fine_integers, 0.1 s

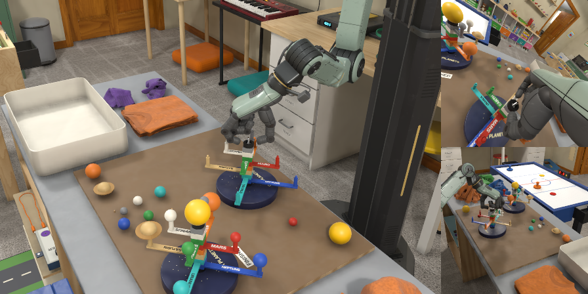R 465 283 919, 2 0 -100, 99 -12 2, 24, tips 22 26 129, 23 85 131, 8 53 88, -13 49 78. Base. Camera 691 1274 1543, -13 -84 -53, -99 16 0
46469,28268,91863,23391,20727,294,2364,2207,2621,12887,2252,8538,13053,789,5252,8787,-1346,4894,7769,0,0,0

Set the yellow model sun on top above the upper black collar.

46471,28275,93653,23393,20725,292,2401,2196,2628,12882,2246,8557,13059,790,5233,8942,-1346,4814,7983,0,-1,0
